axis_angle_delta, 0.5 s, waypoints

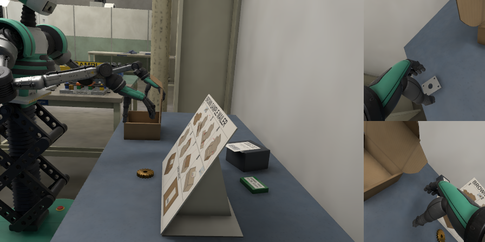R 558 -296 941, 13 3 -99, 95 28 14, 90, tips 15 -6 125, 21 99 125, 4 99 126, -13 100 122, -28 99 105. L 594 317 894, 2 0 -100, -99 13 -2, 78, tips 15 0 124, 21 -93 125, 4 -94 125, -13 -94 122, -28 -95 107. Base. Camera 660 -1420 1232, 6 96 -26, 100 -5 6

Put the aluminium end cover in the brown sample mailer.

right position: 0.0 0.0 0.0; gripper: 9.0; thumb: 0.0 0.0 0.0; index: 0.0 0.0 0.0; middle: 0.0 0.0 -0.1; ring: 0.0 0.0 0.0; little: 0.0 -0.1 0.0
left position: 1.0 2.4 -1.1; rotation: 0.63 0.39 0.67 0.9; gripper: 7.7; thumb: 0.1 -0.1 0.0; index: 0.0 0.0 0.0; middle: 0.0 0.0 0.0; ring: 0.0 0.0 0.0; little: 0.0 -0.1 -0.1
base: 0.0 0.0 0.0
